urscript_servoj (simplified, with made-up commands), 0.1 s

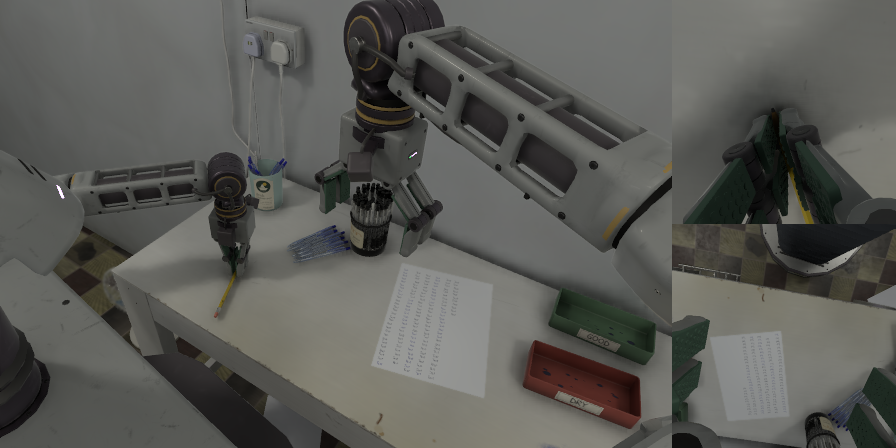R joints 127 32 -93 105 -55 98 -105, 429 -39 393, 0 0 -100, 0 100 0, 112. L joints 40 66 -47 111 -109 92 -112, 502 347 24, 0 0 -100, 50 -87 0, 6. Torso joints 311. Camera 30 -288 770, 61 47 -63, 63 -77 4
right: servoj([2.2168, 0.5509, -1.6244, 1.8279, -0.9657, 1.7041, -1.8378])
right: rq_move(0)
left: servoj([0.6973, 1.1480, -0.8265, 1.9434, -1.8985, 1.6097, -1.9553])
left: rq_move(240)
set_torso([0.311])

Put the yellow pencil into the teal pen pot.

right: servoj([2.2171, 0.5519, -1.6243, 1.8289, -0.9656, 1.7040, -1.8375])
left: servoj([0.7179, 1.1541, -0.8128, 1.9544, -1.8767, 1.6394, -1.9514])
left: rq_move(255)
